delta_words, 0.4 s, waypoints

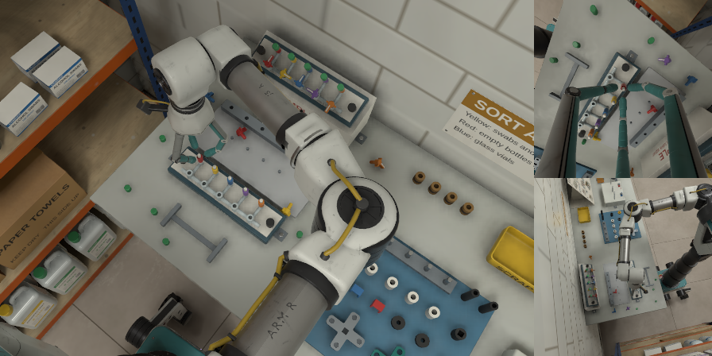R -141 920 439, -4 100 -1, 56 3 83, 23, tips 0 -18 200, 15 9 199, -16 9 200. Base. Camera 1006, 0 92 38, 100 0 0

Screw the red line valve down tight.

R left 1 down 24 tipaway 1 ccw 11 tipright 2 open 1t500500500i499500499m500500500 B500500500
